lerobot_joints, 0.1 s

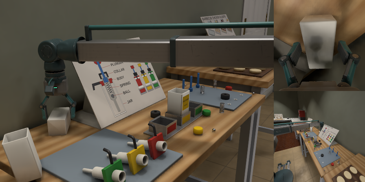R joints -19 88 282 266 0 -88 68, 999 335 47, -1 0 -100, 75 66 0, 80. Torso joints 639. Base. Camera 224 931 425, 57 -77 -29, -80 -59 -1
{"j1.pos": -19.4, "j2.pos": 88.0, "j3.pos": 282.2, "j4.pos": 265.7, "j5.pos": 0.2, "j6.pos": -88.4, "j7.pos": 67.8, "grip.pos": 84, "t1.pos": 639.3, "forward.pos": 0.0, "left.pos": 0.0, "turn_left.pos": 0.0}

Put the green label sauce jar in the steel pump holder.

{"j1.pos": -19.4, "j2.pos": 87.0, "j3.pos": 282.6, "j4.pos": 266.2, "j5.pos": 0.2, "j6.pos": -87.3, "j7.pos": 67.8, "grip.pos": 83, "t1.pos": 639.4, "forward.pos": 0.0, "left.pos": 0.0, "turn_left.pos": 0.0}
